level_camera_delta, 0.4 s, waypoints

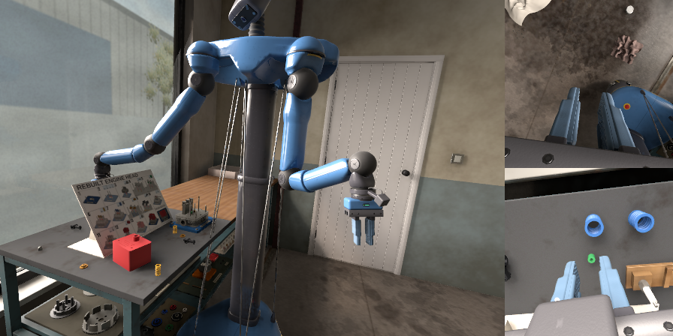R -748 441 1191, -2 100 0, 23 0 97, 26. L 349 300 650, 10 98 -15, -99 11 6, 24. Base. Camera 527, 1 17 99, 100 -8 0

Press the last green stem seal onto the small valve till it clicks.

R512542499500500500500 L498500498500500500500 B500500500
